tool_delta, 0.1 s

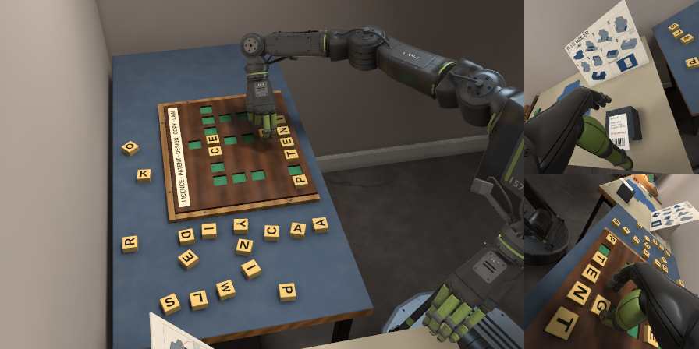R 17 960 1138, 0 100 0, 19 0 -98, 40, tips 14 21 124, 23 75 125, 6 76 125, -10 42 57, -22 42 51. L 329 794 476, -1 100 0, 85 1 53, 96, tips 15 12 123, 21 -106 124, 4 -106 125, -13 -107 122, -28 -104 102. Base. Camera 1016, 0 71 70, 100 0 0

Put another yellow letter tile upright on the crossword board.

R496542487500500501502t501498500i500500500m500500500r500498506l501498506 L500500500 B500500500
